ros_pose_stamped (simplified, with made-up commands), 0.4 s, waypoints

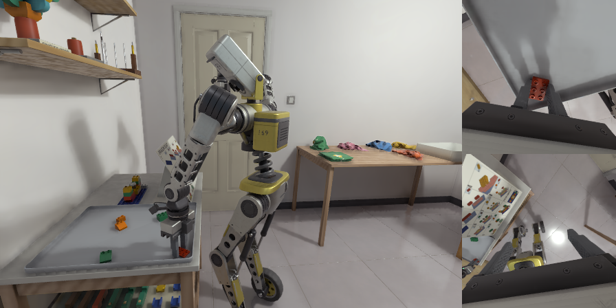R 345 -205 466, 0 0 -100, 0 -100 0, 110. L 26 495 19, 0 0 -100, 10 -99 0, 31. Base. Camera -447 936 503, 52 -82 -25, -84 -54 1
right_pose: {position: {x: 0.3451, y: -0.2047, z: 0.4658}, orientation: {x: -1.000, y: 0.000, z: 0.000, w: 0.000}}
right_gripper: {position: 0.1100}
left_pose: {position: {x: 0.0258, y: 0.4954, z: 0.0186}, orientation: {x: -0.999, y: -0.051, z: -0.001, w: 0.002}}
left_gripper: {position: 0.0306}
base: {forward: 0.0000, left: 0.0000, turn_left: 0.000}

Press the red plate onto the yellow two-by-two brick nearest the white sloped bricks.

left_pose: {position: {x: 0.0406, y: 0.4967, z: 0.0535}, orientation: {x: -0.999, y: -0.040, z: -0.001, w: 0.002}}
left_gripper: {position: 0.0206}
base: {forward: 0.0000, left: -0.0001, turn_left: 0.000}
